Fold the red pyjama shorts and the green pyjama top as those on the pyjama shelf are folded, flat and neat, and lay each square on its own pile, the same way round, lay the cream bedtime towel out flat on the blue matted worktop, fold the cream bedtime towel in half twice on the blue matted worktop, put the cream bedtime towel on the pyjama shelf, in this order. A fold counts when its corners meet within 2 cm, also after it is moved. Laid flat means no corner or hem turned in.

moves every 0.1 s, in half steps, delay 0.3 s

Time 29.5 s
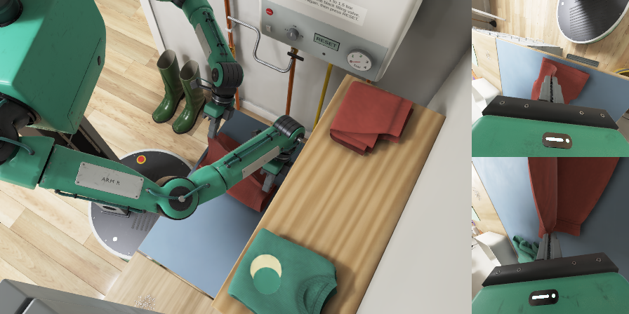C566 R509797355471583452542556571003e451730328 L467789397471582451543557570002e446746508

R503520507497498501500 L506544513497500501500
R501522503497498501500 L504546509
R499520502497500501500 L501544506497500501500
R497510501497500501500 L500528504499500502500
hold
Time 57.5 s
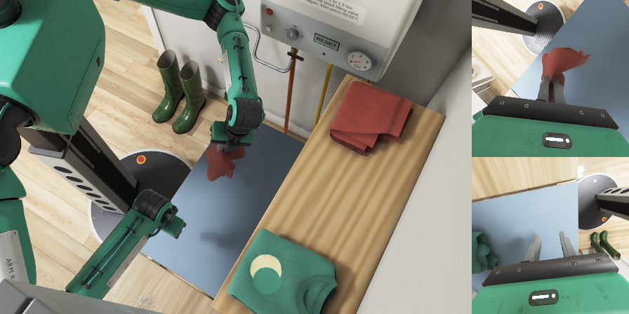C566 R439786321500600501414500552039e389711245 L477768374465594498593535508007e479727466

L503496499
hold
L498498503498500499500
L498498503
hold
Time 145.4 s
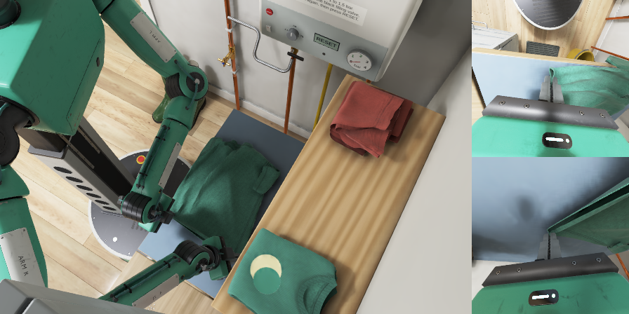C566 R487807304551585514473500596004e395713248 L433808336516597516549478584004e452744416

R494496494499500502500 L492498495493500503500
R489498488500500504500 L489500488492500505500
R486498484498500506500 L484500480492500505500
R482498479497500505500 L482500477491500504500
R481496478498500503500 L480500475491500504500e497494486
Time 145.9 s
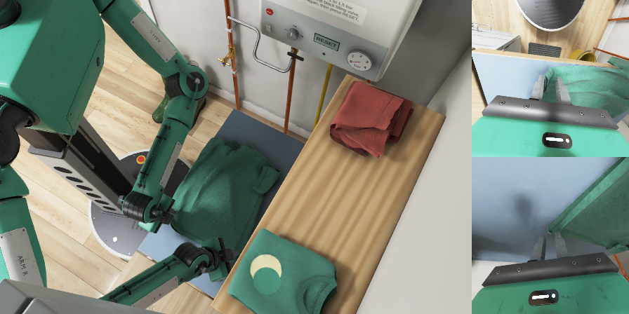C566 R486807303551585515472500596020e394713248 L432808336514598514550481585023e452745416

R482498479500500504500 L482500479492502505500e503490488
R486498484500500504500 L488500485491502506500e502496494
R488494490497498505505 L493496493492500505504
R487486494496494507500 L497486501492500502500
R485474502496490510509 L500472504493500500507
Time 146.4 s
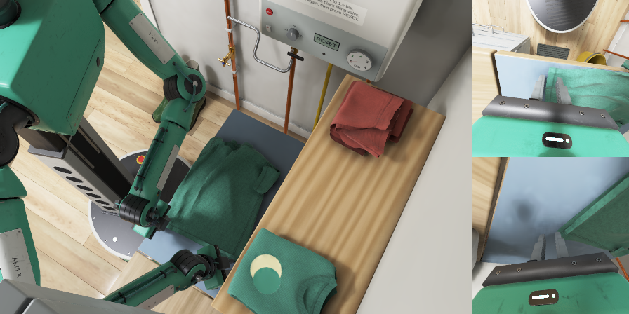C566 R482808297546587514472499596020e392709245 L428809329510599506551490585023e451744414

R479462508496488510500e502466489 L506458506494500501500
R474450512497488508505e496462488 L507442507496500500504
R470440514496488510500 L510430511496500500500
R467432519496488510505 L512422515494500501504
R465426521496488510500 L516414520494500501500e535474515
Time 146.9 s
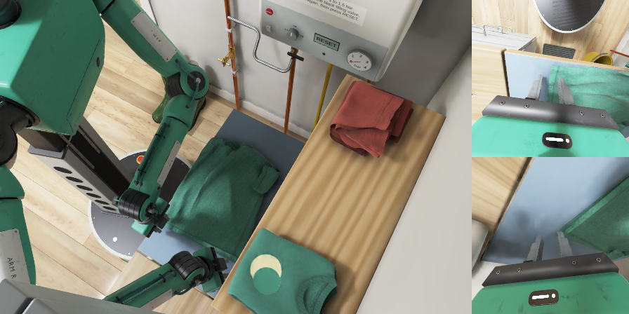C566 R479803296540591514466500594030e392704244 L428804329508600500551496586032e453744417

R474440519498492506500 L511430516
R486468510 L506466509
R495492504499498502500 L501492503500500500500
hold
R499500502500500500500
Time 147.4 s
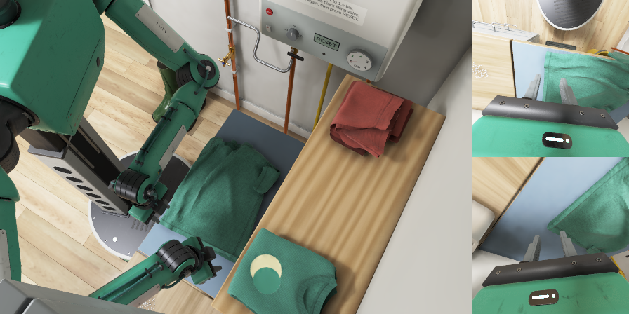C566 R471786300532594515457500590040e387694240 L432784332508600496552500586040e461739420

R498498503
hold
L497498505
hold
L500500504
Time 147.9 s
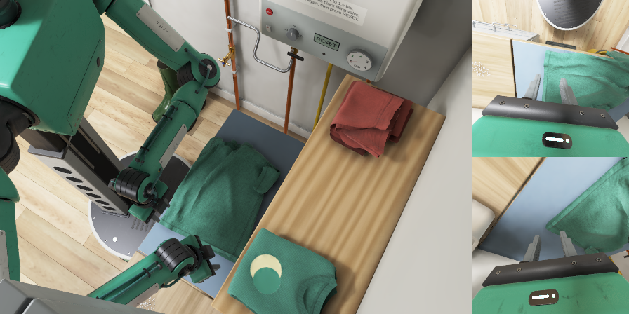C566 R470785300531594515456500590040e387694240 L432783332507600496551500586040e461738421

hold
hold
R511490531498502503500 L507494533498510499500
R522480559496506507503 L517490566498518499503
R530478576496506510500 L529490585497520498500
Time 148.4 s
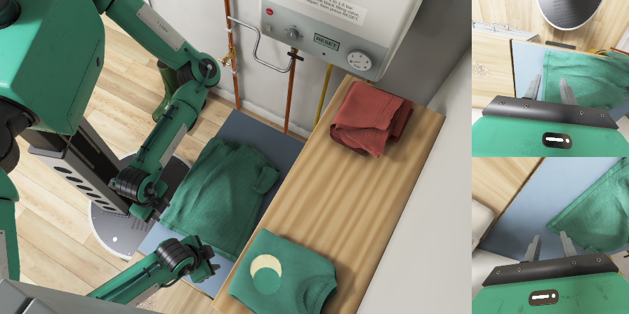C566 R470786300531594515456500590040e387694240 L432783332507600496551500586040e461739421

R530482576496506510500 L529490585497520498500
R530486571496506507500e579512532 L527492581499522497500e537480576
R531488570496506507500 L526494578499522497500e536476577
R535492572497506508500 L528496579499520497500
R538494574497506508503 L531498581498520499503
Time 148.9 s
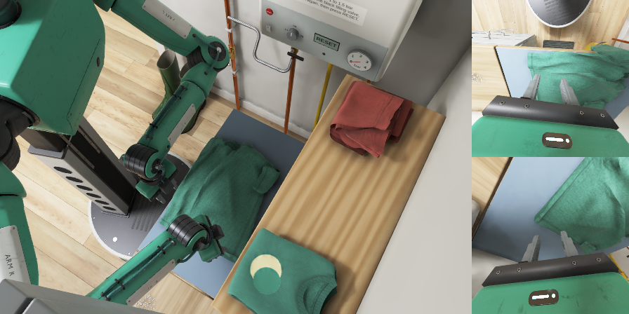C566 R476782313525596512460500592043e400698245 L437781348508599492563501578043e469738437

R542496576498506503500 L533500585498520499500
R543500577500504500500 L535500586498518499500
R543504577502504497500e564518555 L535500586498518499500
R545506578500506496500e564518560 L536502585498518499503
R547508579500506496500e562522566 L538504586498518499500
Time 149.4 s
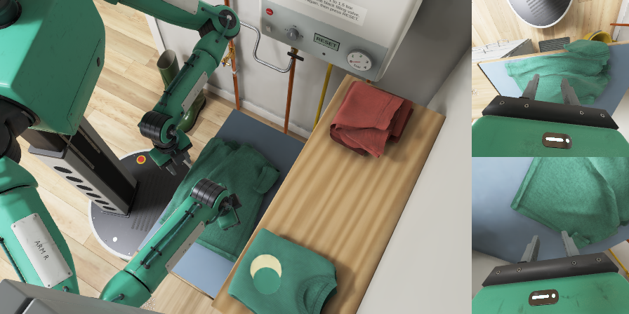C566 R487781334520598507466500594046e424703259 L447781371509599489578500562046e476731466

R547512582500506496504e559522568 L540506587498516499500
R552514583500506496500 L540508590498516499500
R549514579500506496500 L537508583500516500500e484456596
R530508550 L523504553500510500500
R508502517 L508500517
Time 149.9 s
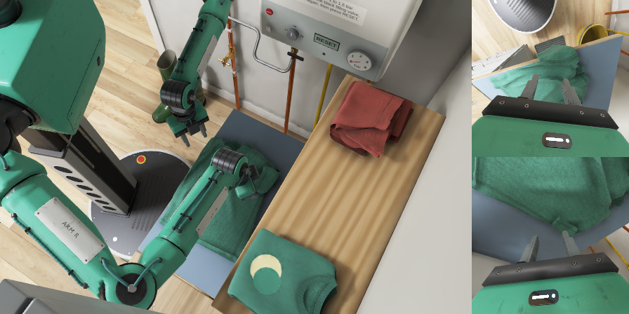C566 R499783353523597507470500595050e438707273 L456782392508599485586500550049e476723489

hold
hold
hold
hold
hold
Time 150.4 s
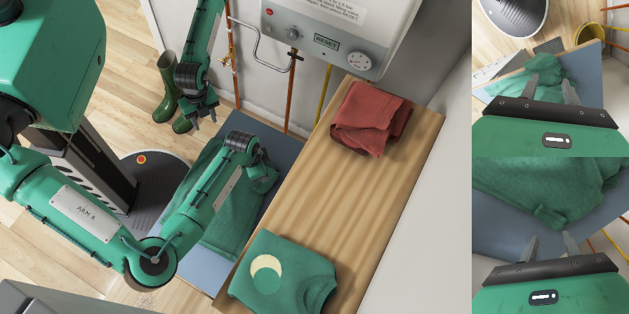C566 R506785364525597507473500596050e444711283 L462783403507598484590500544049e473717502

L498500499
hold
hold
hold
hold
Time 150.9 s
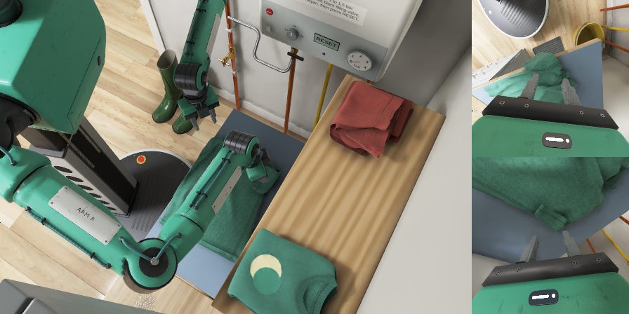C566 R506785364525597507472500596050e444711283 L462783403507599484590500544049e473717502

R500506507501512498497 L500506500502494501500
R501514513500524496500 L504514500502486504500
R501516517500530496500 L507520500504482505500
R503514518500530496495 L507520500504482505500
R502516515499530494500 L506518499504482505500
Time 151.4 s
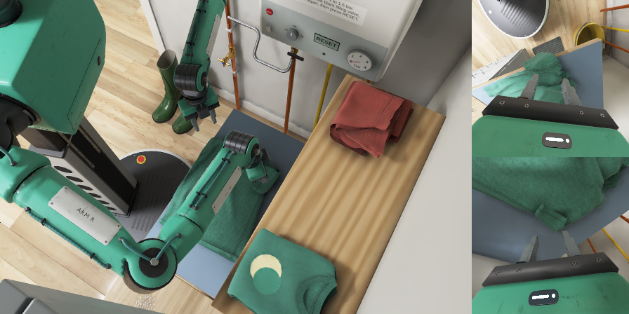C566 R506786365526596506478500598047e445713285 L462784403507599485588501547049e473719501

R503516514499530494497 L504518500504482505500
R501516513500530496500e509516530 L504520500504482505500
R501516513499530497500 L504520500504482505500
R504516509498530496500 L503520499504482505500
R501516510499530494495 L503520499504482505500
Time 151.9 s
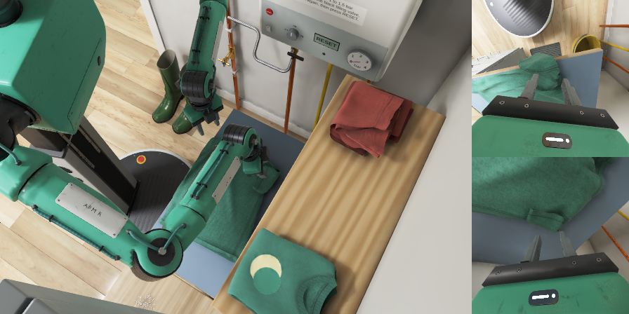C566 R507791368530595498503501600039e446718291 L464789403504599489580503559049e472721500

R500516507500530496500 L504520498504482505500
R500516507500530496500 L503520499503482507500
R500518504499530494500 L500522500503482507500
R500518504499528494500 L500522500504484505500
R501516503499518497500 L499522497503490502500e501506487
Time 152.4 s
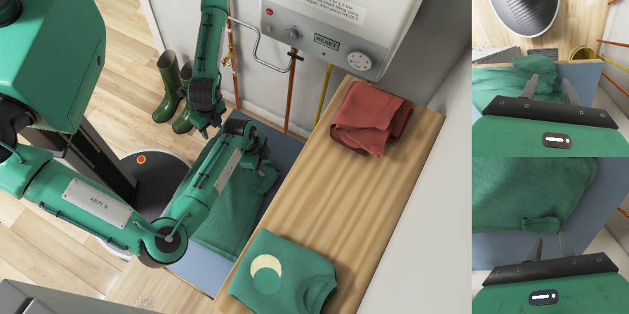C566 R508796371532594489531501595034e447723298 L466795403500600494569504572049e471725497

R501516503500508500497 L499520497
R502516501501504498500 L499522497
R499518502499504497500 L498522499
R500518500498506499500e503504514 L497522501
R500518500 L497522501
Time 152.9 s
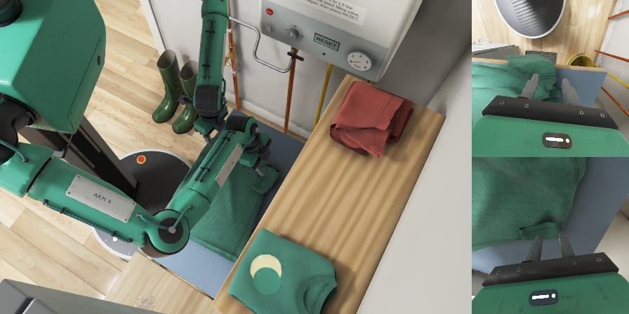C566 R509801373531593482550500587031e446728305 L467802403497600496560505580049e470728495

R502518501500504500500 L498524499
R500520500500504500500 L499524497
R501518498499504497500 L498524499
R502516497499504497500 L497522501
R499510497 L497512501
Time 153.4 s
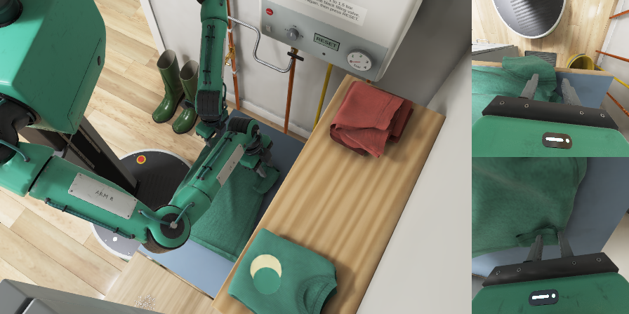C566 R510806373531593480553500584031e446730307 L467808403497600496560505580049e469731495

R498502499 L498506499
R498500499
hold
hold
hold
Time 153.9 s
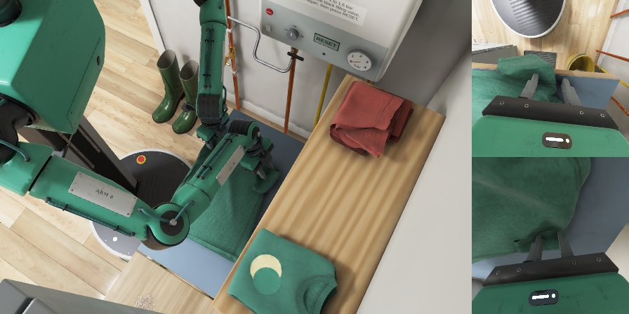C566 R510810373531593479556500583031e446732309 L467812403497600496560505580049e468732494

hold
R498500499500500500495 L495506497499500502494
R498500499500500500490 L493506493499500502487
L490506489498502503500
R498498499500500500496 L490506489498502503490
L489506488496500502490
R498500499501500498495 L490506489497500501493
L490506489
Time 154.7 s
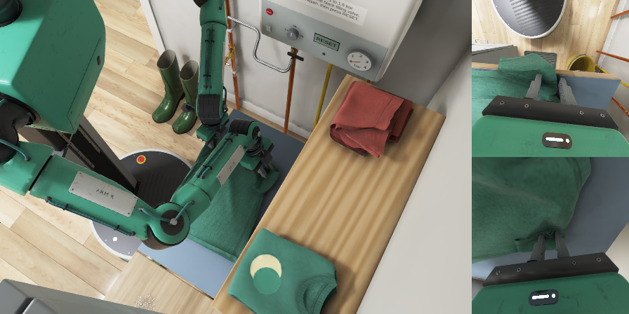C566 R510810373531593479556500583018e446732309 L466812402496600495560506580028e468732494

R497500498500500500497 L493506493499500502494
L493506493498500503500
R498498499500500500497 L495506497498500503495
L493506496
R501500498502500501495 L497506498500500500495
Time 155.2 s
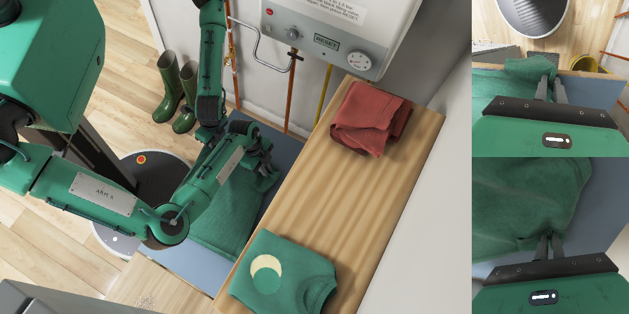C566 R510810373531593479556500583010e445732309 L465812400496600494560508580013e468733493

L497506498499500502500
hold
hold
hold
hold
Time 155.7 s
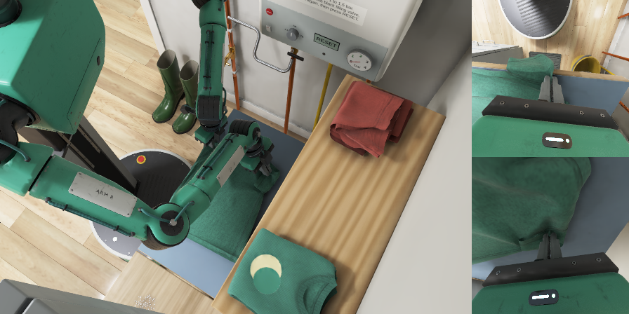C566 R511810373531593479556500583003e445732309 L465812399494599492560510579003e468733493

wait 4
R503478495 L497488501
R509458489499500497500 L497468501501500498500
R516450486e513472487 L500456500e515478502
R517454485 L499454502501500498500
R517460485498500499500 L499458502
R518466483 L501464503
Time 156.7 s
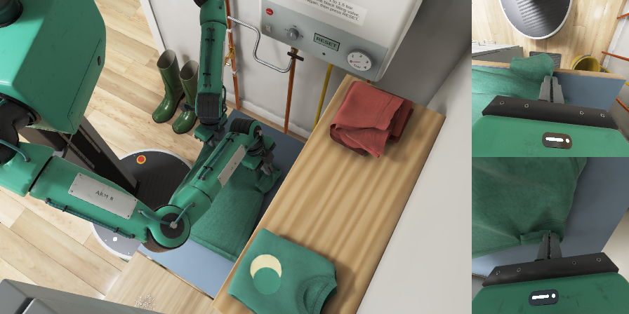C566 R512804371532593479556499583003e446730307 L465808399494599492560510579003e468733494

R522470481498502496500 L502466504503500499500
R526474478498506496500 L501470506503502499500
R527476477496506495500 L504472505
R529478476496504495500 L507474504500502500500
R532482473498504496500 L507478504
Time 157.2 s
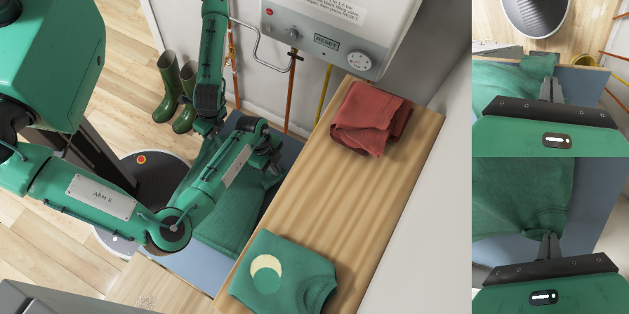C566 R519795366533592477557500582003e449724304 L465797400495600493560508579003e471727495

R532486473498504496500e509484501 L506482506
R519492481 L504488505
hold
hold
hold
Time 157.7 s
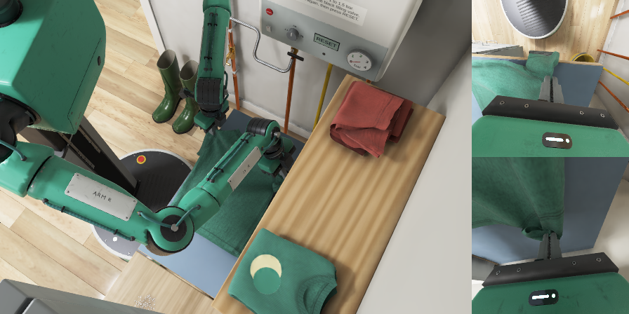C566 R527791360535590474560500580003e451720304 L468792402495600493561509579003e472724497

hold
R498498499
L497498498
hold
hold
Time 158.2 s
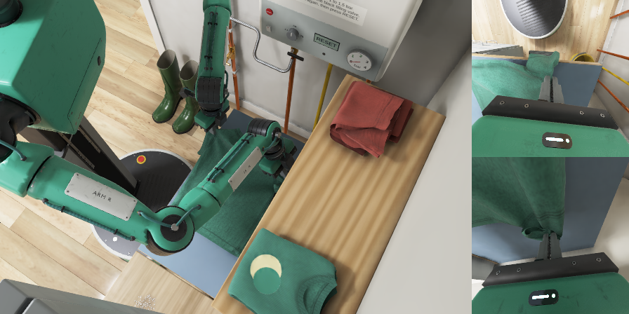C566 R526791360535590474560500580003e450720304 L468792402495600493561509579003e472724497

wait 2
R498512499502502501500 L500512500499502502500
R498524499502502504500 L501526503
R500528500 L501532506497502501500
R500526500503500502500 L503530507497502501500
R500524500503502502500 L505526508496500502500
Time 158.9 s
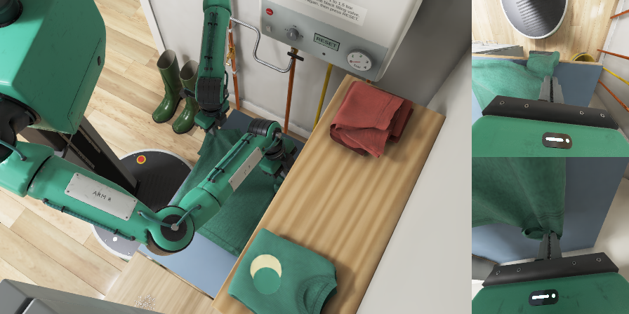C566 R527792360535590474560500580003e450721304 L468793402494600493562509578003e472724497

R500522500502502504500 L506522506496500502500
R500520500502500504500 L506520506
R501516498503500502500 L508518505497502501500
R506514494503502502500 L512514503496502502500
R511512490502504504500 L518512502495504504500
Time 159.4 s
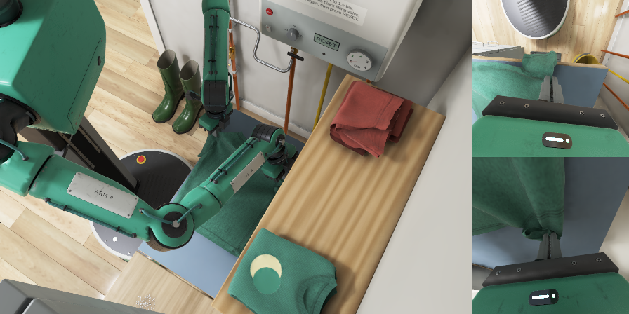C566 R527799361531592476561500579003e450724307 L469801403492599490562513577003e469727499

R515510488 L525510502495504504500e506492499
R520510487502502501500 L533510500495502504500
R522508483502504501500 L534508498495502504500
R523508482502504501500 L533508497495504504500
R521506485502502501500 L531504496495504504500
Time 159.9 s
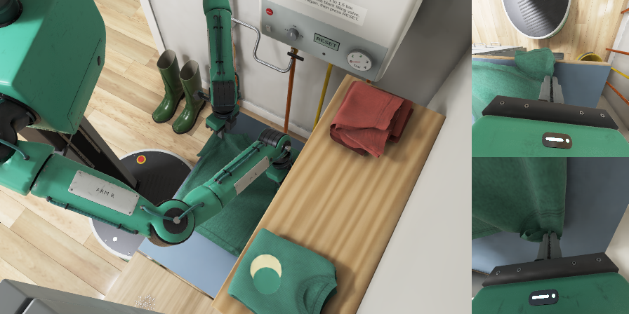C566 R530803359528593477563500578003e450726310 L474805405489599487563517575003e469727501

R520504487500502500500 L530504498494502506500
R520504487500504500500 L530504498494502506500
R520504487500504500500 L528504497492502505500
R521504490e511492528 L528502494492502505500
R519502489499504497500 L524500496494500506500
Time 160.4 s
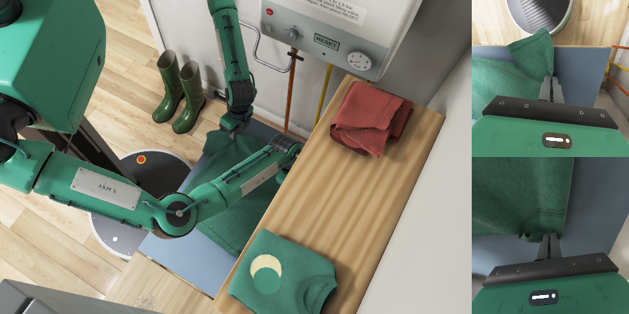C566 R537806355526594478565500576003e451726315 L484807404484597482564524573003e470726499

R512498493 L515498498495500504500
hold
R497496498500500500500
L497498498
hold
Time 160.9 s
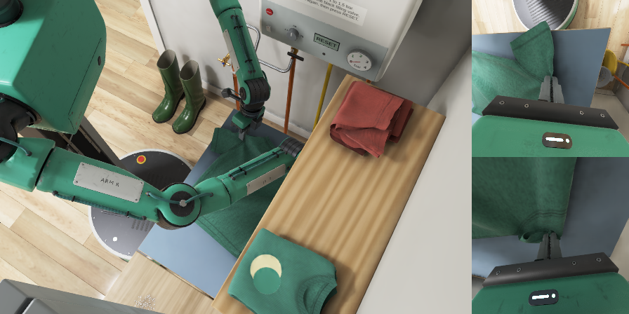C566 R542807353526594477567500574003e453725319 L491808404479595477564531571003e470726499

R498498499500500500510 L497500498500500500510
R498498499500500500507 L498498499504500498508
R497498498500500500507 L498498499505500496511
L498498499506500494500
R497496498500500500508 L497498501507500493500
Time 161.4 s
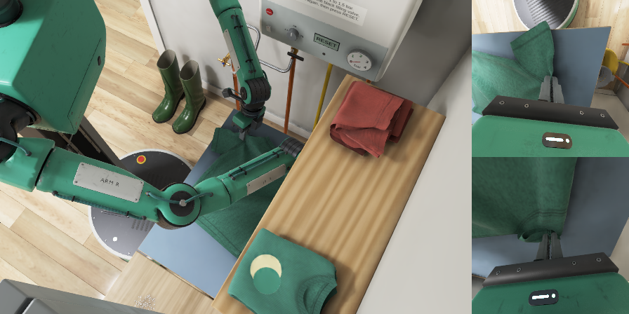C566 R542807353526594477567500574013e453725319 L491808403479595477564531571011e470726499

R496492500500498500500 L503498507510500492500
R493488500499496497500 L509498513510500492500
R490482501498496496500 L516500520511500490500
R486478503498496499500 L522502526511500490500e510486499
R482474505498496499500 L520500525511500490503
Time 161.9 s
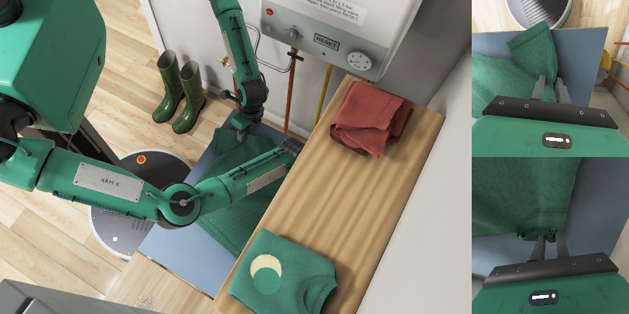C566 R542807353526594477567500575022e453724319 L491808404484597483565523572022e471726497

R479472503499496497506 L518500521511500490505
R472470503500488500500 L504494512508506491500
R464470501503478507503 L496488507506512494503
R451470499505474510500e488484448 L487480501505514496500
R437468495505472510503e483482437 L485470502502516497503
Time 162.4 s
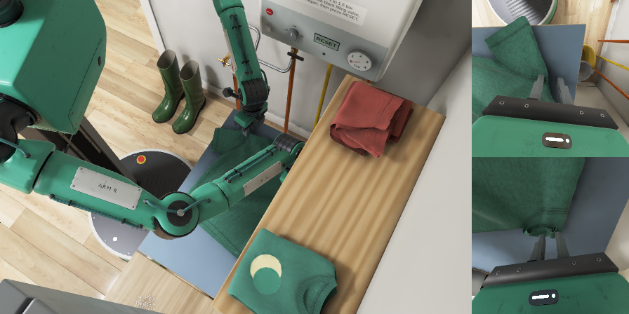C566 R539801354529593477564500577028e452723312 L497809410493599492566511574027e473723498

R423466494505472510500e476484433 L479462503502516497500
R414468493504472512503e470486431 L475458506502516497504
R410468492504472512500e468488435 L473456504503516495500
R407470490505472510503e467488436 L475458506505516496503
R408474491505472510500e467486441 L475462503504516498500
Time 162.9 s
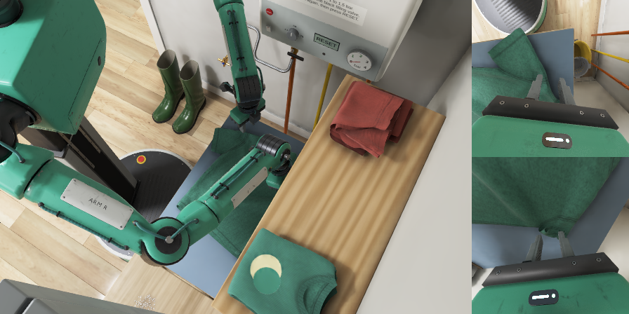C566 R525793353526596486544501590034e447719295 L494803411496600496576505565033e474719499

R412478489504472512500 L475468503504516498500
R418480491504472512500 L477474502501516498500
R424484489501472513500 L480480502497518498500
R427486489500474512500 L480482502497518498500
R427486489499474509503 L479482499496518500503
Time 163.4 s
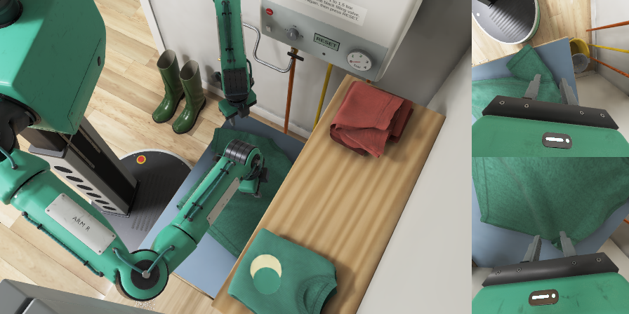C566 R501786351519598496519500598040e438716278 L487793413500600500585500553040e475714502

R425486488499472509500e477482469 L479484496496518500500
R425486488498472511500 L477486495496518500500
R428488487498472511500 L479488496497518498500
R428492487500472512500 L479488496495520497500
R429494485501472510500 L477490495494520498500
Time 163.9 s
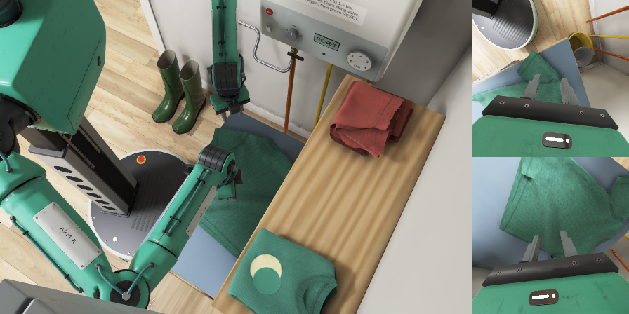C566 R482782348511599500493501600043e430712268 L482788412501600496592500538043e475712505

R428496483499472509503 L478494493496518500503
R448496488497480508500 L484496495498512499500
R479498496500492504500
hold
hold
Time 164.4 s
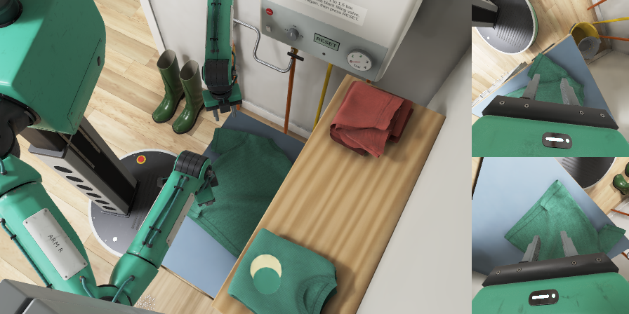C566 R463780344502600501467500595044e423709261 L477786411502600492598500521046e474711506

L497498501
hold
hold
R497498501
hold
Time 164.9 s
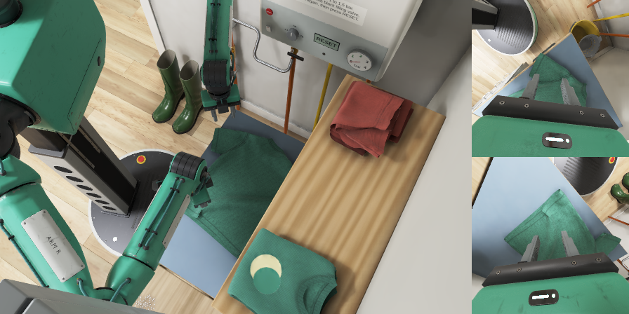C566 R460780343500600500464500593046e422709260 L476786411502600492598500519046e474711506

hold
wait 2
Le485526505
Le469554508
L497500501e462564507
Le463560502
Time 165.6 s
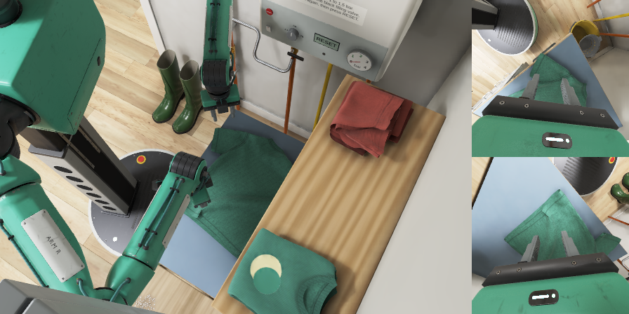C566 R460780343500600500464500593046e422709260 L476785411502600492598500519046e474711506

Le462560500
L497500498500502500500e462558497
Le458560495
L497498501e456558491
Le455558488
